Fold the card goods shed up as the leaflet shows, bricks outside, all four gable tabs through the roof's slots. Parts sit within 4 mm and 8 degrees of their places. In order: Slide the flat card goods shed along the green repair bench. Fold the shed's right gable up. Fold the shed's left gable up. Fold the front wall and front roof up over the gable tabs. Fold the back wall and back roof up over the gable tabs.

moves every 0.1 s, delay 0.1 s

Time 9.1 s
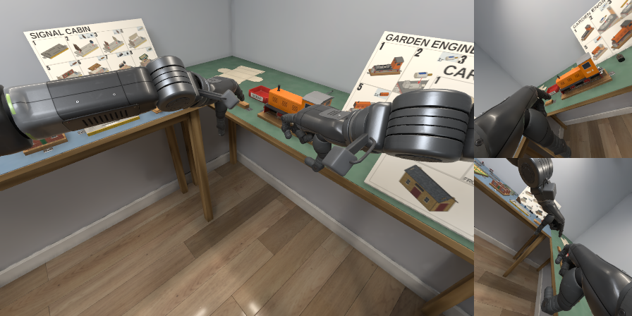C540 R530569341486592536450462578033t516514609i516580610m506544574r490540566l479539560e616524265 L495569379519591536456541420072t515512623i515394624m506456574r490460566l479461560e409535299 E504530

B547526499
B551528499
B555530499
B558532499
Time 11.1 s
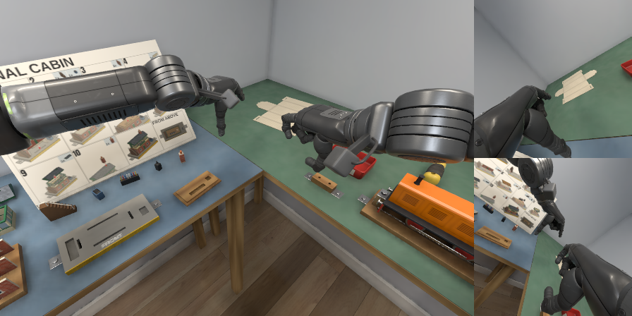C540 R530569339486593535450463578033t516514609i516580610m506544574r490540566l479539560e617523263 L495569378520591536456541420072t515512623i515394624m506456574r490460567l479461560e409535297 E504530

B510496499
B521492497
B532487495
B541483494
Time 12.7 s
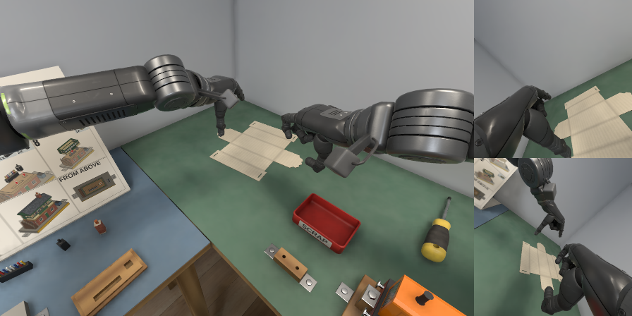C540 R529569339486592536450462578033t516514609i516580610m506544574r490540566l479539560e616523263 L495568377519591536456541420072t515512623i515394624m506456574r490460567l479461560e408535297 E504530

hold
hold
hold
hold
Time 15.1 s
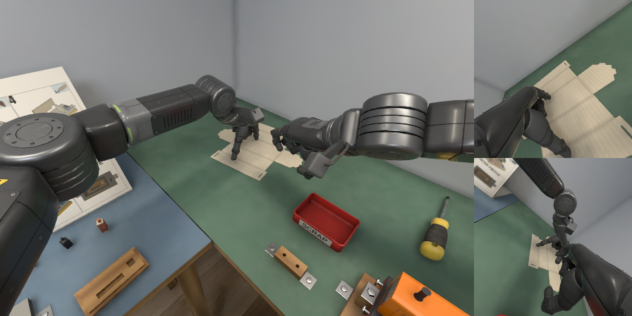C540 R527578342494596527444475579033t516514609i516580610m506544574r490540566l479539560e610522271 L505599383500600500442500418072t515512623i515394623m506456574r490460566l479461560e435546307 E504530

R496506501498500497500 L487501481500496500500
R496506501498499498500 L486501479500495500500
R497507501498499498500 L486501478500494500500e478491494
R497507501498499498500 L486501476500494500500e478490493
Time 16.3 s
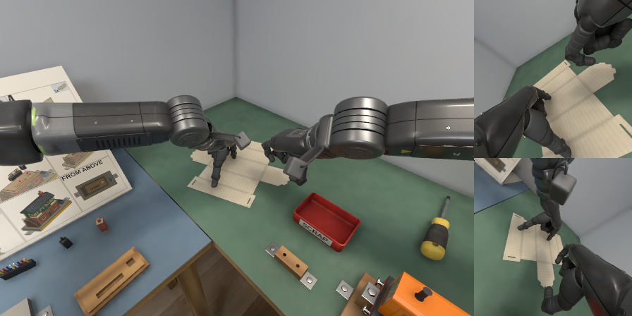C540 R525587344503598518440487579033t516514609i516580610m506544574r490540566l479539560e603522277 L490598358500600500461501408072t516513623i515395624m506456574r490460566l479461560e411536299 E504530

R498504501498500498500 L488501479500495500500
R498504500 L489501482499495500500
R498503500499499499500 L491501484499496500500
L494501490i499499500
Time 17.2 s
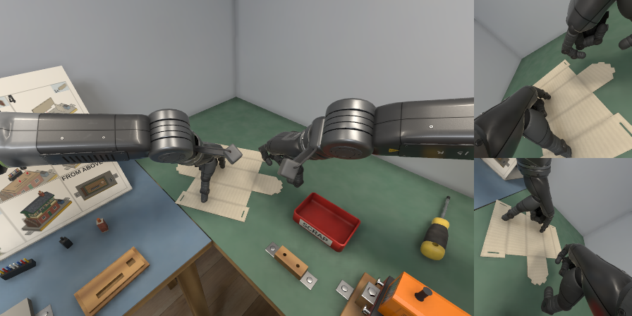C540 R524590345506599515439491578033t516514609i516580610m506544574r490540566l479539560e601523279 L484598348501600500469500405072t516512623i515394623m506456574r490460567l479461560e403535295 E504530

hold
hold
Lt498501500i500501501
hold
hold
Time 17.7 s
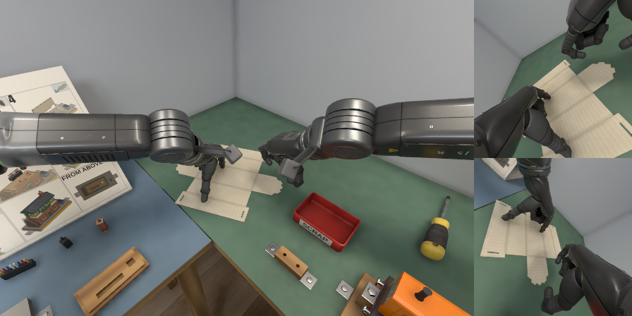C540 R524590345505599515439491578033t516514609i516580610m506544574r490540566l479539560e601523279 L484598348501600500469500405072t516512623i515394623m506456574r490460566l479461560e404535295 E504530

R500501500 L499495499i501501500e501494499
R500503500e496499502 L499489500
R500504500 L502487506501502499500
R500503500 L505488513502504498500t501500500i500496499
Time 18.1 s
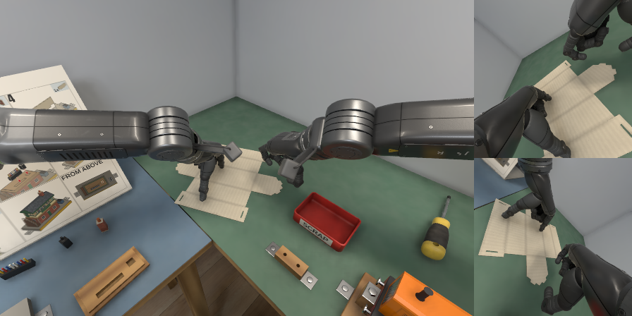C540 R524590345505599515439491578033t516514609i516580610m506544574r490540566l479539560e601522279 L484596348500600500469500405070t514513623i515399625m506456574r490460566l479461560e404533294 E504530

R500505500 L509493522502506496500
R500505500 L512496530503508494500
R500506500 L512498534503509493500
R500506501 L512498533504508493500
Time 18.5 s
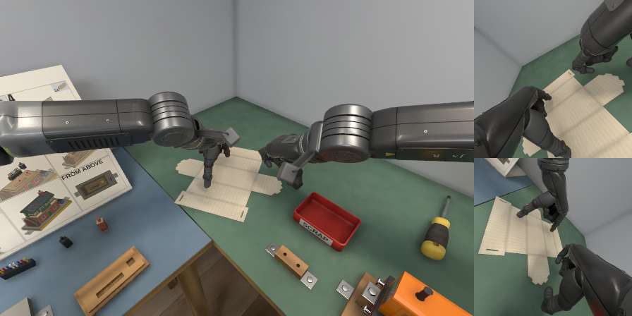C540 R524593346506599515439491578033t516514609i516580610m506544574r490540566l479539560e600523280 L487594357505600502462504408072t515513623i516396624m506456574r490460567l479461560e406535296 E504530

R500505500 L511499528503507494500e510511507
R501504500 L509501523503506495500e511509507
R501504500 L505504514502504497500
R501506500 L502508505
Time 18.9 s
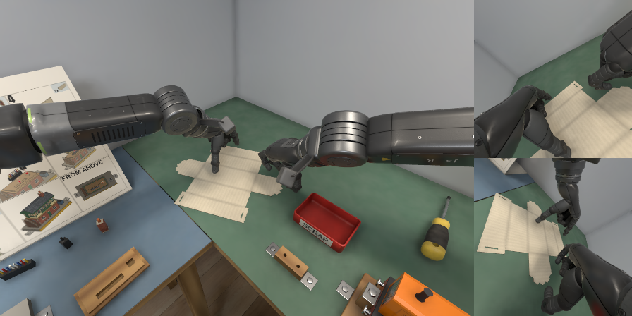C540 R524595346505599515439491578033t516514609i516580610m506544574r490540566l479539560e600524281 L492594369514599505453511413072t515513623i516396624m506456574r490460567l479461560e410540299 E504530

R500505500 L500509500
R500503500 L500508499
hold
R500500499 Lt500499501
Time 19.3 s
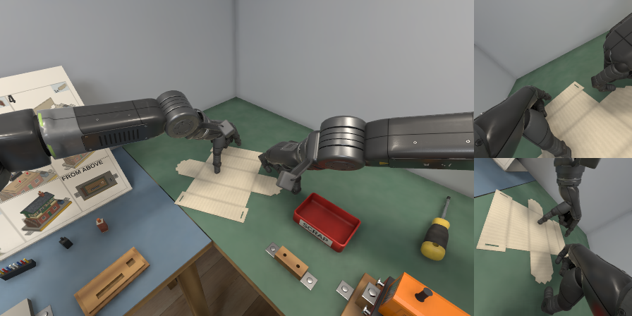C540 R524598347506599515439491578033t516514609i516580610m506544574r490540566l479539560e600526282 L493597371515599505452512413072t515513622i516396624m506456574r490460567l479461560e411542300 E504530

L499505499
hold
hold
Lt500498501
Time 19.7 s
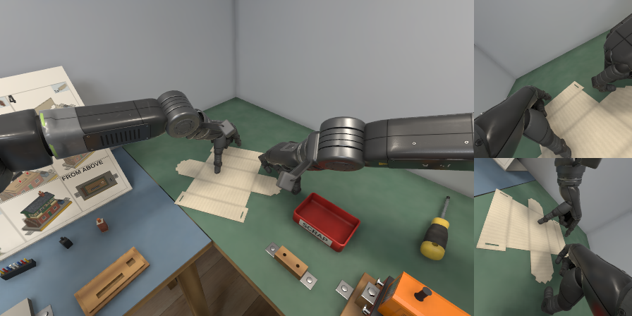C540 R524598347506599515439491578033t516514609i516580610m506544574r490540566l479539560e600526282 L493597371515599505451511413072t515513623i516396624m506456574r490460567l479461560e411542300 E504530

hold
R499501499
R497506498500501500500
R497509498
R498508499
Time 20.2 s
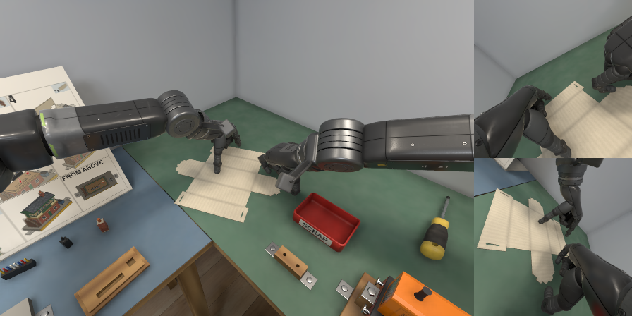C540 R524599347506599515439491579033t516514609i516580610m506544574r490540566l479539560e600527282 L493597371515599505451511413072t515513623i516396624m506456574r490460567l479461560e411542300 E504530

R498505501
R497502503
R496501504 Lt500497501
R496501504
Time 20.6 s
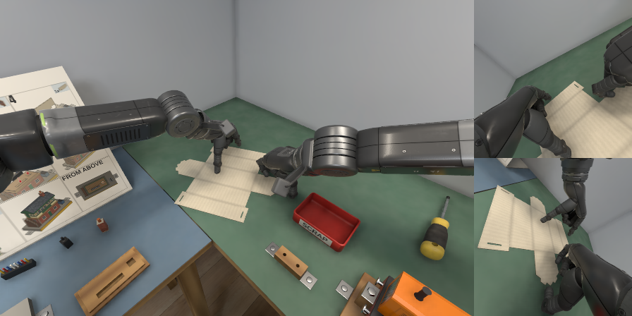C540 R523601347506599515439491579033t515514608i516580610m506544574r490540566l479539560e599528284 L492597371515599505451511413072t515513623i516396624m506456574r490460567l479461560e411542300 E504530

R496501503t500500501 L499505499
R495501501
R495501500
R495501500
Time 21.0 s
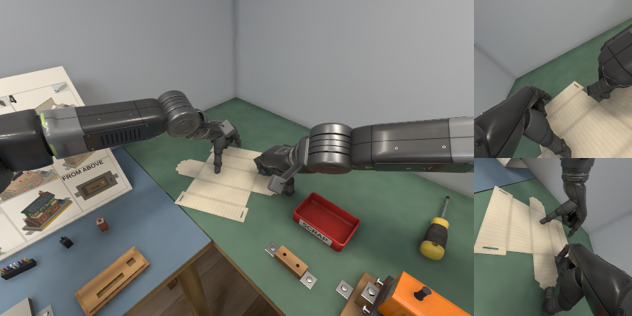C540 R521601349506599515439492579033t515514608i516580610m506544574r490540566l479539560e597528285 L492597371515599505452511413072t515513623i516396624m506456574r490460567l479461560e411542301 E504530

R495499500
R496495500
R496491500t503501501
R495486500t504501500
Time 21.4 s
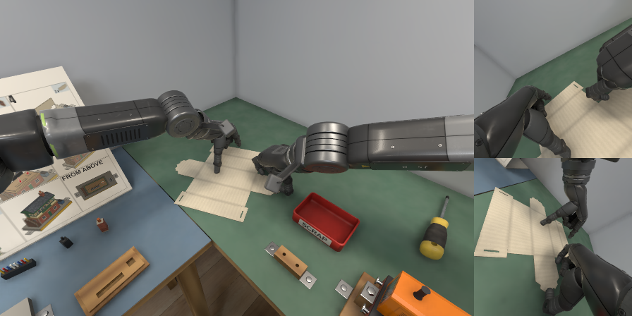C540 R520601348506599515439492579034t513513610i516580610m506544574r490540566l479539560e596528285 L492597371514599504451511413072t514513623i516396624m506456574r490460567l479461560e411542301 E504530

R494482500502503502500 Lt501496501
R494479502504507505500t504502499
R493478503505511507500
R492479504506514509500t504503498 Lt503495502
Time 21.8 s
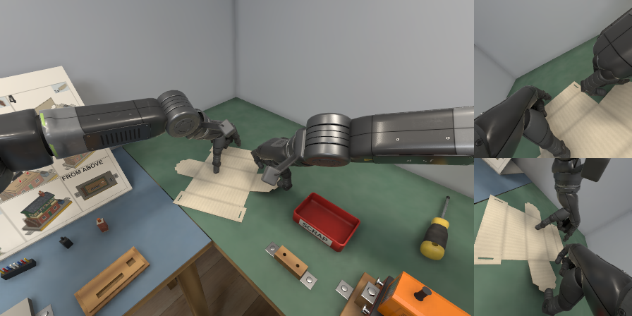C540 R519596349505599516441490580035t514512610i516580610m506544574r490540566l479539560e596526284 L492597371514599504451511413073t513514622i516396624m506456574r490460567l479461560e411542300 E504530

R489481505507515509500e496498502 Lt504495502
R487484505507515510500 Lt505495502
R485486505508515510500 Lt505495502
R485490505508515510500
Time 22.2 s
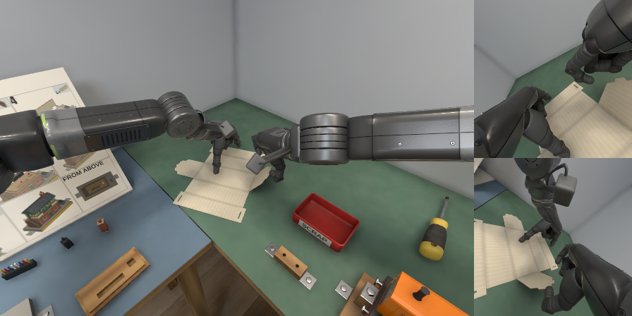C540 R515588352496597525461475589032t516515608i516580610m506544574r490540566l479539560e596526285 L492598371514599505451511413072t513513623i516396624m506456574r490460567l479461560e411542301 E504530

R485491505508515509500 Lt505494502
R485493505507515509500t499499501
R485497504507515509500t498499501
R486501504507514509500
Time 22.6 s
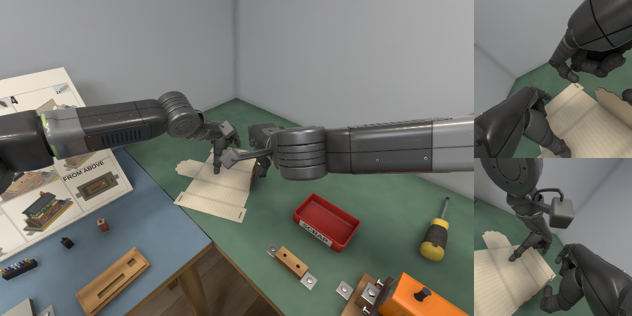C540 R509584354490593536485462591032t518515608i516580610m506544574r490540566l479539560e591529289 L492597371514599504451511413072t515513623i516396624m506456574r490460567l479461560e411542300 E504530

R488504505507513509500
R493507507506512508500t499500500
R495512507504509506500
R495515505502505503500
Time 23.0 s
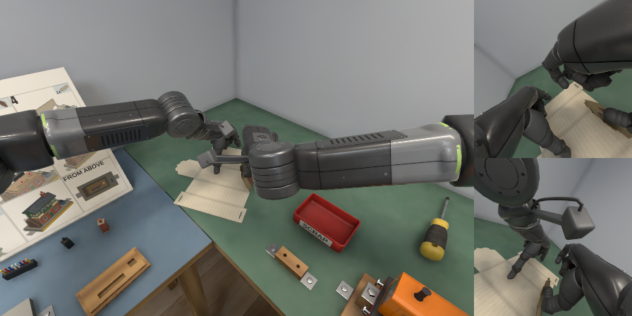C540 R504586357487587547507454588033t516514609i516580610m506544574r490540566l479539560e584535294 L492597371514599504451511413072t515513623i516396624m506456574r490460567l479461560e411542300 E504530

R495515503
R495514501
R497512500 L501502498t505494502
R498510500 L501499498
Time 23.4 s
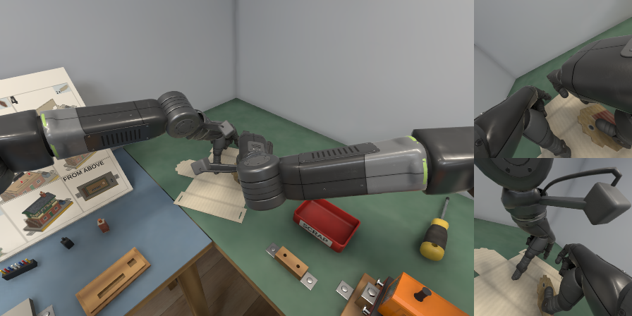C540 R502592359487586549512453587033t515514609i516580610m506544574r490540566l479539560e580540296 L492597371514599504451511413072t515513623i516396624m506456574r490460567l479461560e411542300 E504530

R498509500 L499495499502501499500t501493502i499505501
R498509500 L495491501502504500500t499490501i500511501
R499508499 L490489501503507501500t498488500i500512501
L487490501503509502500t498490497i500508499
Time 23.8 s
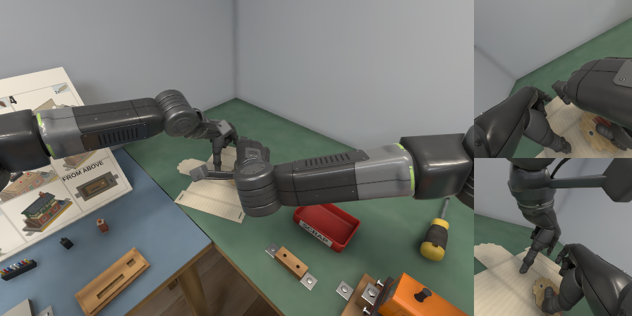C540 R501596359487586549512453587033t515514609i516580610m506544574r490540566l479539560e578542297 L491596371514599505449512415061t517505625i515402626m506456574r490460567l479461560e410542300 E504530

L485494499503511502500t499491492i500509490
Rt501498500 L483498498503513503500t500489485i500511484
L481499496503514503500t501489494i500508497r500500499
L481499495503514503500t501483496i502514498m500500497r500500497l500500498
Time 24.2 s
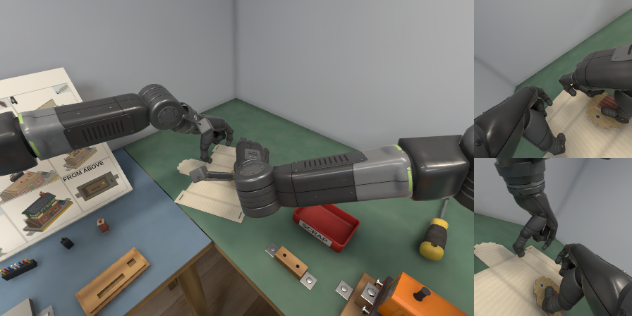C540 R501597359486587548512453588032t515515609i516580610m506544574r490540566l479539560e578543297 L485594372512599507436513424039t515491617i515418617m506456574r490460567l479461560e405544298 E504530

Rt501498500 L480500495503514503500t500499497i500501497m501500500r500500499l500500499
Rt501497500 L481500496503513504500t500492494i501508494m500500499r500500499l500500499
L481500496503513504500t501485492i502514493m500500497r500499498l500499498
L481500495503514504500t499506498i499495497m500500501r500500501l500500501
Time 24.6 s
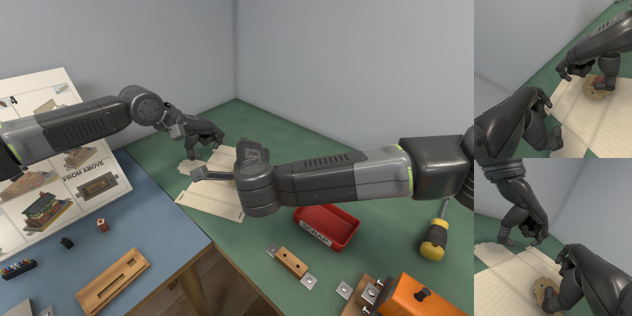C540 R501596359487587548512453588032t515515609i516580610m506544574r490540566l479539560e578543297 L477594370509599510423513438025t516481611i516425613m506456573r490460565l479461558e400547295 E504530

L481500495503514503500t500504499i500497497m500500501r500500501l500500501
L481499495503514503500t501506499i500494498m500500503r500500502e492504495
Re498500501 L481500496503514503500t501504498i500496498r500500501l500500501
L482500496503513504500t500507501i499493501
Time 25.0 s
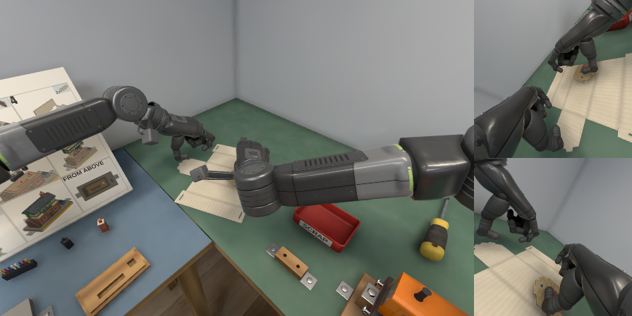C540 R501596359487587548512453588032t515514608i516580610m506544574r490540566l479539560e578542297 L469594368507599513412512455022t516479608i517427609m506456573r490460565l478461559e396550292 E504530

Rt501497501 L485501496503511503500t499507502
L489502497502508502500
L493505497501505501500
Rt501497500 L497506498500503501500
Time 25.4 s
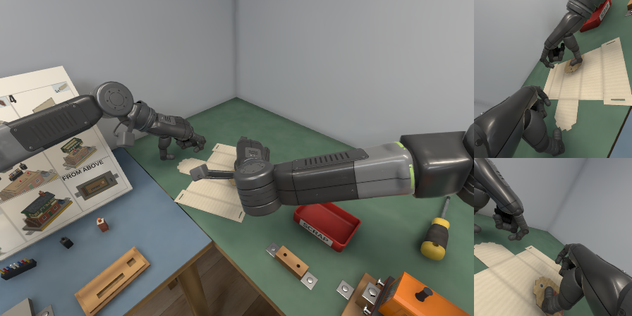C540 R501596359487587548512453588033t515514609i516580610m506544574r490540566l479539560e578541297 L463594367505599516405509470032t516486609i516421609m506456574r490460566l478461560e394551291 E504530

L499507499
L501507499
L501505499
Rt501497500 L500502499
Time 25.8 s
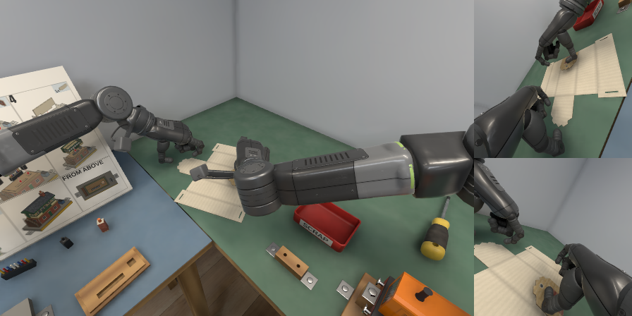C540 R501596359487587548512453588033t515514609i516580610m506544574r490540566l479539560e578541297 L462597367505599515404509472033t516486609i516420610m506456574r490460566l478461560e394553291 E504530

hold
hold
hold
L502503502501502500500
L503507505501504500500
